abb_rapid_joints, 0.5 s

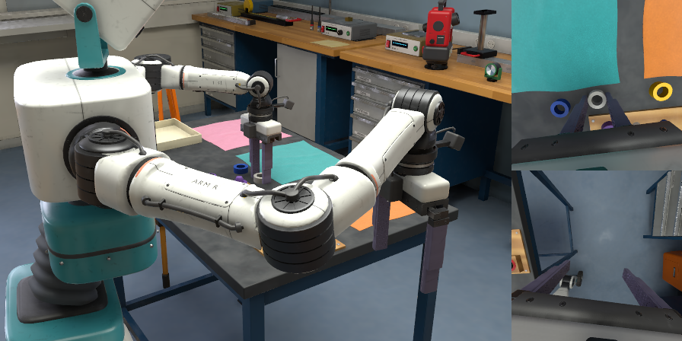R joints 86 58 -73 92 -92 104 -147, 485 -355 115, 0 0 -100, 0 -100 0, 128. L joints 77 55 -82 86 -97 87 44, 507 347 -14, -1 0 -100, 23 -97 0, 43. Torso joints 351. Base. Camera -26 -1048 628, 32 86 -39, 93 -35 -2
T_ROB_R: MoveAbsJ [86.5,58.4,-73.1,91.5,-91.5,104.0,-147.3], vmax, fine, tool0;
T_ROB_R: g_MoveTo 128.0;
T_ROB_L: MoveAbsJ [76.8,54.6,-82.0,85.5,-97.2,86.9,43.7], vmax, fine, tool0;
T_ROB_L: g_MoveTo 43.1;
Set_torso [350.6];
Set_base [0.0,0.0,0.0];

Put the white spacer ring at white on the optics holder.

T_ROB_L: MoveAbsJ [77.6,54.8,-81.7,85.9,-96.8,88.0,44.3], vmax, fine, tool0;
T_ROB_L: g_MoveTo 34.7;
